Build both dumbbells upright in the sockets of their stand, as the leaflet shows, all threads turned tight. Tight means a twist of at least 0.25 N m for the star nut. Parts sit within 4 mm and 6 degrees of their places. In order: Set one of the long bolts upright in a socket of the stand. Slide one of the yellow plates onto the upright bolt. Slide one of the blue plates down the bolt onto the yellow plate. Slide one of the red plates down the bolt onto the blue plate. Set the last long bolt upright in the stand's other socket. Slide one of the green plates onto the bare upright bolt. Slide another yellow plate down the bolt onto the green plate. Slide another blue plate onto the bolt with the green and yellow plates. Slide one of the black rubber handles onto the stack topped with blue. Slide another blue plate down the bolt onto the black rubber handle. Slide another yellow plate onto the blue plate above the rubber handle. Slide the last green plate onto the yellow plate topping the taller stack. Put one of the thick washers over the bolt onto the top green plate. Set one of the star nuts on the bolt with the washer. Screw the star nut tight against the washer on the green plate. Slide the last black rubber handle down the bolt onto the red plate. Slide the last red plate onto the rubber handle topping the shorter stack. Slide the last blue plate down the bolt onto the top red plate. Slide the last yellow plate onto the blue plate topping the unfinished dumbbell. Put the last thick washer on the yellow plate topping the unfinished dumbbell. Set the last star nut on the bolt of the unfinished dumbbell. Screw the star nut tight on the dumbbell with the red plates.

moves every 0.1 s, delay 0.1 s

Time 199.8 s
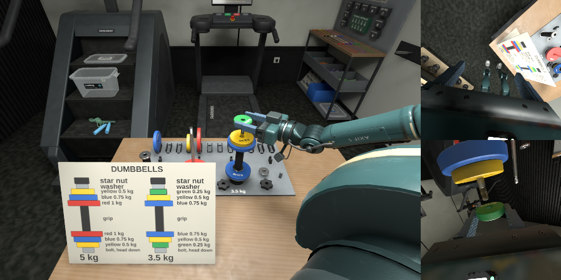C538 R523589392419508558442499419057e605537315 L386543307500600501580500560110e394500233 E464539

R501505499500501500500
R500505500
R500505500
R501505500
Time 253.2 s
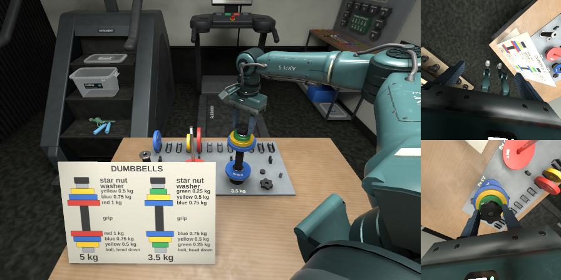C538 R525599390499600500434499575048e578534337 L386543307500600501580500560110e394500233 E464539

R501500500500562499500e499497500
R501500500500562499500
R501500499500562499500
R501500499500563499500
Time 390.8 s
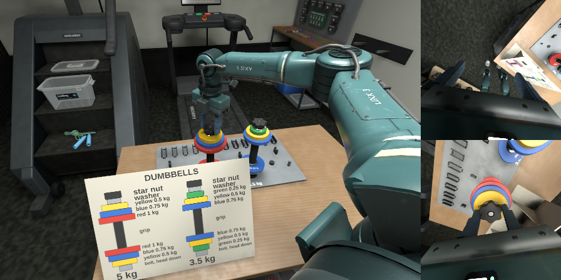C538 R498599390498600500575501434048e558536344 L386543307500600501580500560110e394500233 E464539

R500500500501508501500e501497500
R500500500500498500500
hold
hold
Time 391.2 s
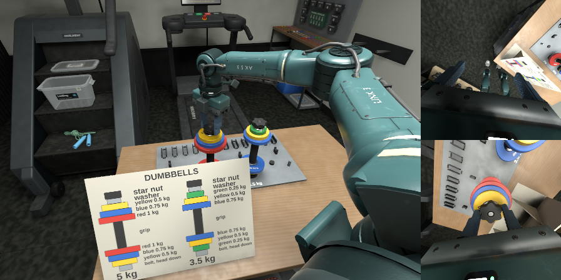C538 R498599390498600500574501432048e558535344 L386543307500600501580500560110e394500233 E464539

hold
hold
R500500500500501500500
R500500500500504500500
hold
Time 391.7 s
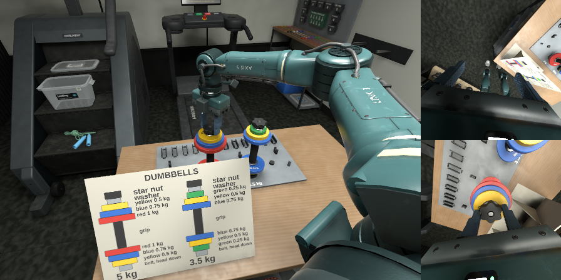C538 R498599390498600500574501433048e558536344 L386543307500600501580500560110e394500233 E464539

hold
hold
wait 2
R501500499500506500500
R501500499500510500500
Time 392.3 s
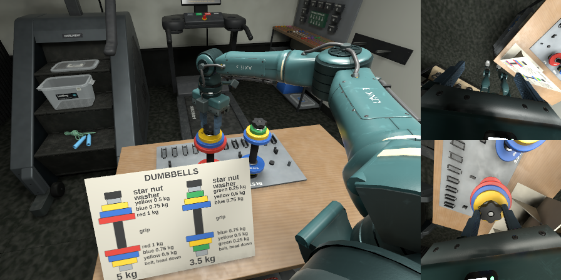C538 R498599390498600500572501431048e558536344 L386543307500600501580500560110e394500233 E464539

R501500500500509500500
R500500500
hold
hold
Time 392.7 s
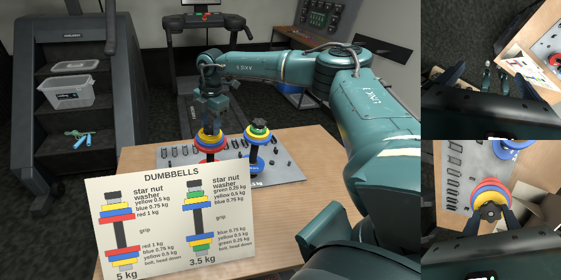C538 R498599390498600500567501426048e558536344 L386543307500600501580500560110e394500233 E464539

hold
R501500499500502500516
hold
hold
hold
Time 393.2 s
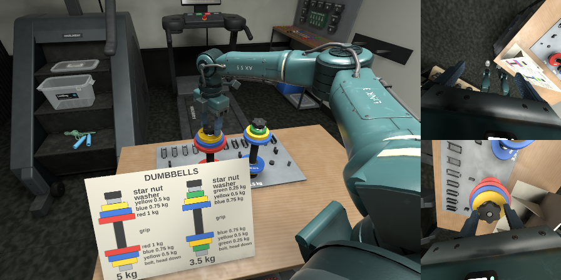C538 R498599390499600500566501425060e558536344 L386543307500600501580500560110e394500233 E464539

hold
hold
R499495500
R500488500
R501480498
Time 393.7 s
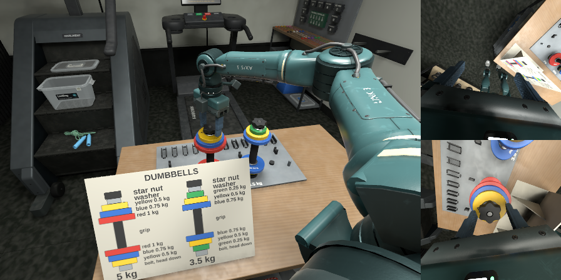C538 R498599390499600500565501424064e558535344 L386543307500600501580500560110e393500233 E464539

R503475493
R506472484
R510473473
R514475465
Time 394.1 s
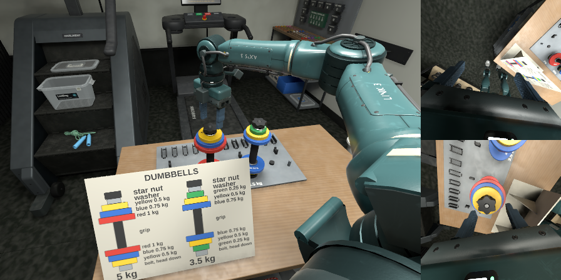C538 R499589386498600500565501424064e562532343 L386543307500600501580500560110e394500233 E464539

R514476463
R512480468
R509485476
R506491485
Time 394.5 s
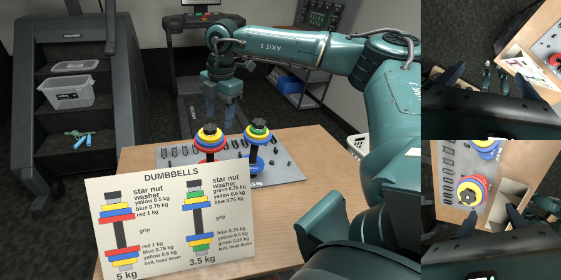C538 R505579372498600501565502424064e573530339 L386543307500600501580500560110e393500234 E464539

hold
hold
hold
hold
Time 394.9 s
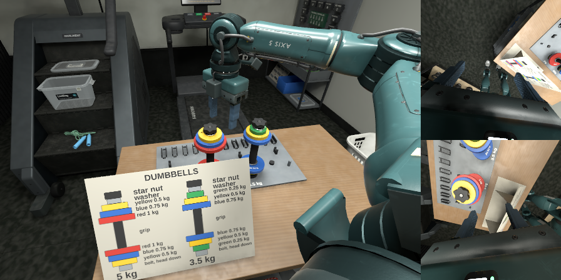C538 R507577369499600501565501424064e576529337 L386543307500600501580500560110e393500233 E464539

hold
hold
hold
hold
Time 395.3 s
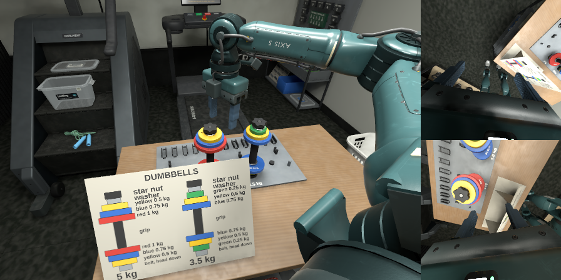C538 R507577369499600500565501424064e576529338 L386543307500600501580500560110e394500233 E464539

hold
hold
hold
hold
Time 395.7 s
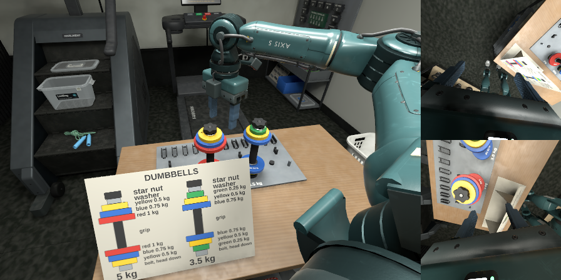C538 R507577369499600500565501424064e576529338 L386543307500600501580500560110e394500233 E464539

done
